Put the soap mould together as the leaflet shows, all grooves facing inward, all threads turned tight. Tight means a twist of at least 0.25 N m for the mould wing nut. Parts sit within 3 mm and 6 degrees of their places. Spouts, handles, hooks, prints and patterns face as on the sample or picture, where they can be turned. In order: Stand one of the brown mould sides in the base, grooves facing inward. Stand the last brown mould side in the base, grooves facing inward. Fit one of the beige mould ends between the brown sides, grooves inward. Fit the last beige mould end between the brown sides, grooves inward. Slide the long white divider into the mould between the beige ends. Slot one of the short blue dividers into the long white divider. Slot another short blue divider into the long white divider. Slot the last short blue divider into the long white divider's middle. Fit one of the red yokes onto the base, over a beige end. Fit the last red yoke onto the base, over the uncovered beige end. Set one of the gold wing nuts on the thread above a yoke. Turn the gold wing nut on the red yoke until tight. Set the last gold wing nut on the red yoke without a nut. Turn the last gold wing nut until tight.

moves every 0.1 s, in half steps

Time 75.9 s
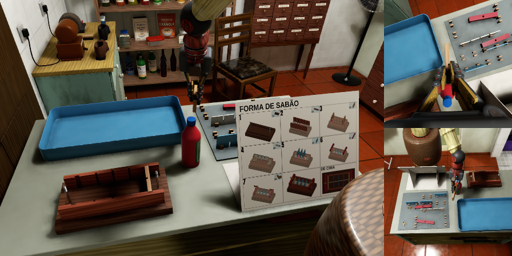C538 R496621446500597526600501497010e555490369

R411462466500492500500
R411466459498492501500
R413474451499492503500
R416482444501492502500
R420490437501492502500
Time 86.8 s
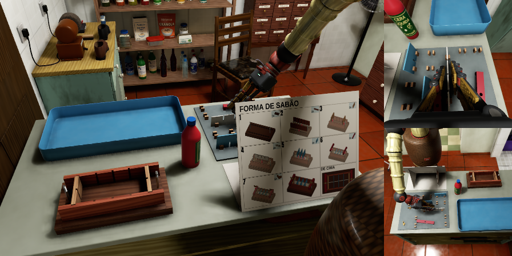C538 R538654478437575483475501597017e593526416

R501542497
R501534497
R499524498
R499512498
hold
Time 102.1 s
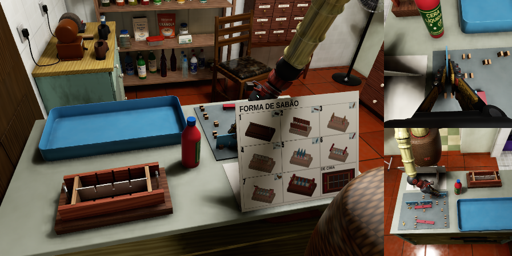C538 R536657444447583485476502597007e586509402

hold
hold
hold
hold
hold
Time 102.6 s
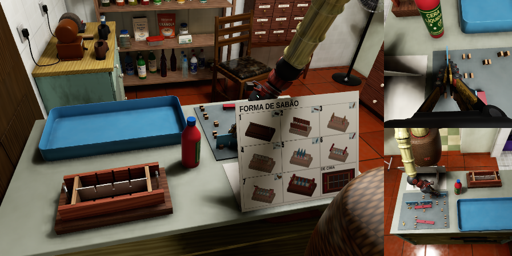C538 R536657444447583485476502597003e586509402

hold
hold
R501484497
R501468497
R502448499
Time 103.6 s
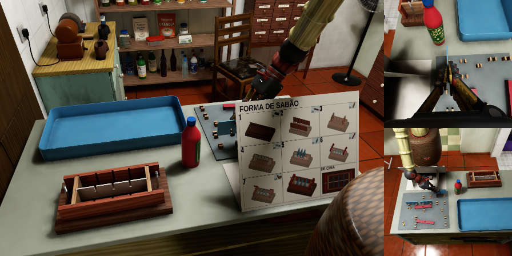C538 R536642443447583486476501597002e587497396

R501498497
hold
R497494499
R482490502
R463484504500502500500
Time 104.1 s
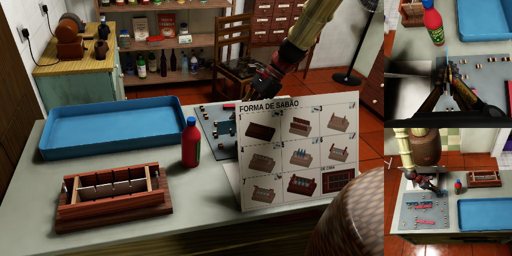C538 R534641444447583486476501597002e586497396

R436478507500510500500
R414470509501518502500
R400466510501526502500
R399464511501532502500
R399464511501536502500
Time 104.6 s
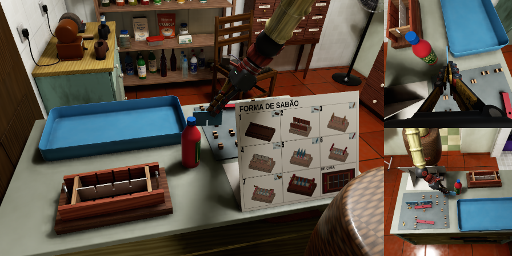C538 R512635446445583495494502600002e575494391

R400462510501536502500
R402466502501536502500
R401468493503538501500
R402470479503538501500
R405472465501538502500
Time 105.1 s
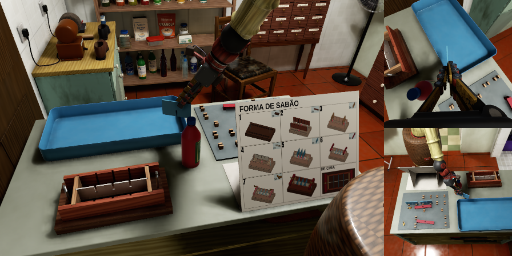C538 R485627445447584514527501596002e562489380

R412478449501536502500
R420484439500536500500
R428486430500536500500
R434490421501536502500
R443494413501536502500
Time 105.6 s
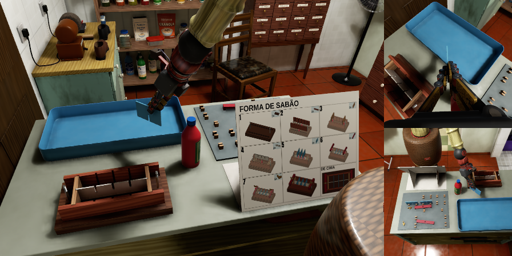C538 R464624428454584530557501582002e548486365

R448496410500536500500
R450498409500534500500
R450502409500534500500
R450500409498536501500
R451498406498536501500
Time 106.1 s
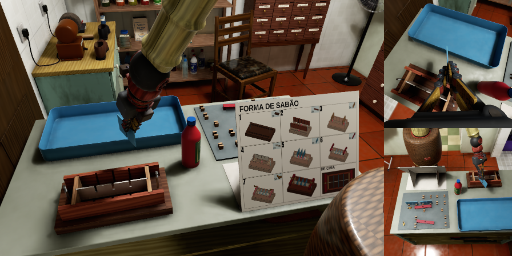C538 R450625404467584543581501559002e535485348

R451500406500534500500
R450504409500534500500
R450510409500534500500
R452518412500532500500
R459532422500524500500
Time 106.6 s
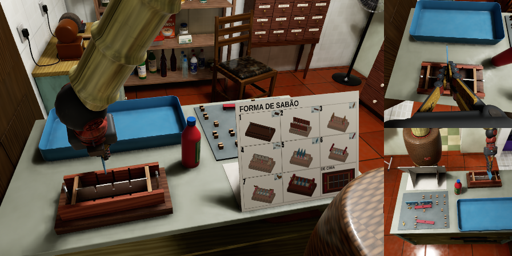C538 R437628380483584551595500531002e520493332

R466540438498516501500
R481542462499508503500
R492534484
R501520497
hold
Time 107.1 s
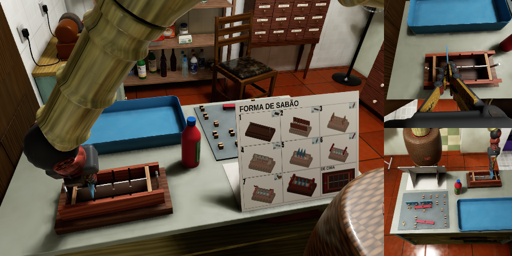C538 R432638371487584552597501524002e513502327

hold
hold
hold
hold
R504494500
hold
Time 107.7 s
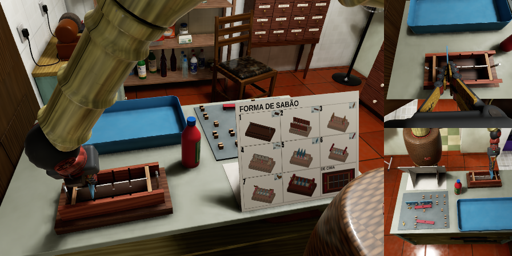C538 R432638371486584552597501524002e513502327

hold
hold
hold
R503504501
R503512501
R504516500
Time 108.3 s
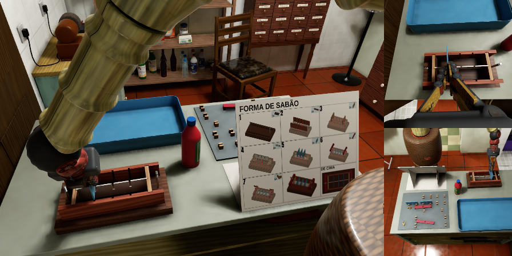C538 R432640371486584552597501524002e512503328

R502510499
R502504499
hold
hold
hold
R503510498
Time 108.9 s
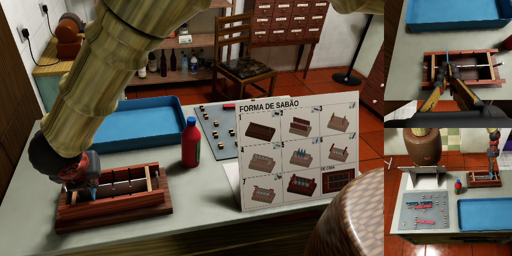C538 R432642371486584552597501524002e512505328

R503524498
R502528499
R502520499
hold
hold
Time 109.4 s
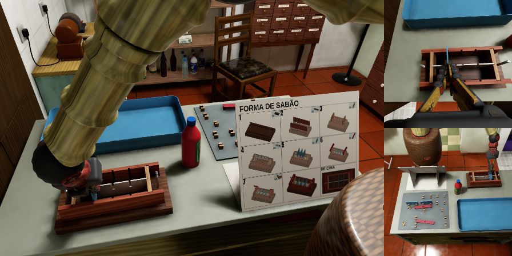C538 R432647371486584552597501524002e510509328

R503498501
R502484499
hold
hold
hold
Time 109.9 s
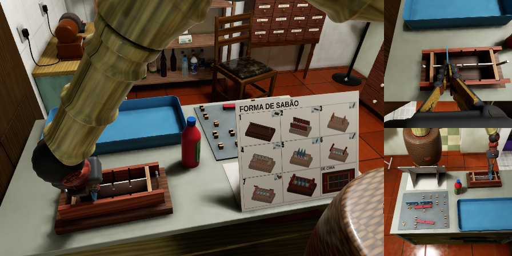C538 R432646371486584552597501524002e510508328

R503496501
hold
R503502501
R504508500
R504506500
hold
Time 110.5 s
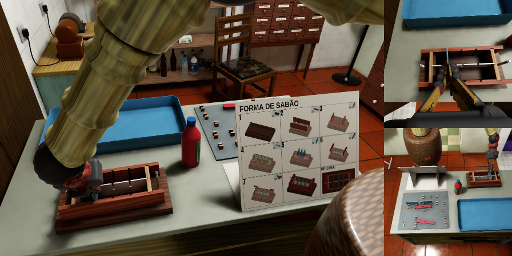C538 R432648371486584552597501524002e510509328

hold
hold
R502508499
R502518499
R503522501
R502514499
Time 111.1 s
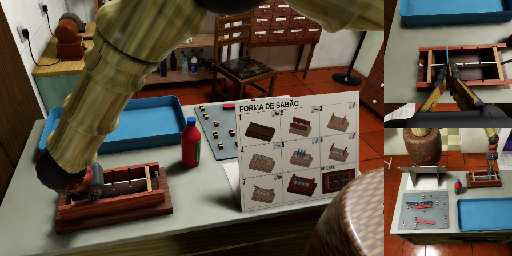C538 R432651371487584552597501524002e508512328

hold
R503498498
hold
hold
R503498501500500500510
R503498501500500500509
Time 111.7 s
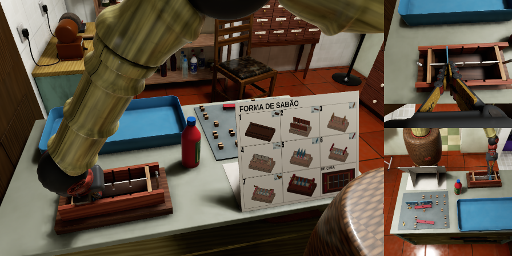C538 R432652371486584552597501524002e508512328

hold
hold
hold
hold
hold
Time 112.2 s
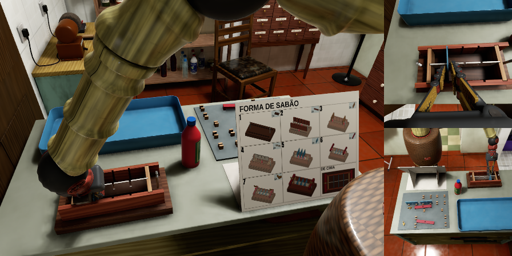C538 R432652371486584552597501524015e508513328

hold
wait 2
R503478498
R504458500
R509438506500498500500
R519432519500496500500
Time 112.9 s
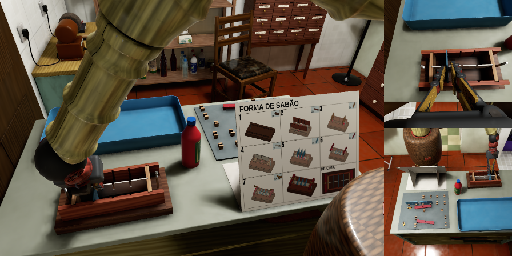C538 R433644372486584552597501525015e511507328

R535432542500492500500
R551436563500486500500
R559444576500478500500
R563454579500472500500
R566462579502470499503
